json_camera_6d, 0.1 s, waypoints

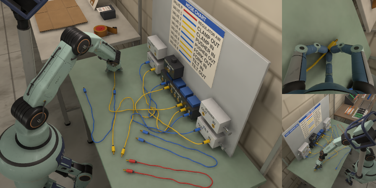R -177 -171 1749, -10 13 99, 79 -59 16, 8, tips 0 -12 131, 11 7 131, -9 5 132. Base. Camera 1105, 0 -72 -70
{"arm": {"position": [-0.177, -0.171, 1.749], "rotation": [-0.599, -0.799, 0.045, 0.794, -0.586, 0.161], "gripper": 0.008, "thumb": [0.000, -0.012, 0.131], "index": [0.011, 0.007, 0.131], "middle": [-0.009, 0.005, 0.132]}, "base": [0.000, 0.000, 0.000]}

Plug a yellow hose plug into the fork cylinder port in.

{"arm": {"position": [-0.177, -0.192, 1.728], "rotation": [-0.589, -0.806, -0.061, 0.800, -0.592, 0.099], "gripper": 0.000, "thumb": [0.000, -0.007, 0.130], "index": [0.006, 0.003, 0.128], "middle": [-0.002, 0.001, 0.127]}, "base": [0.000, 0.000, 0.000]}
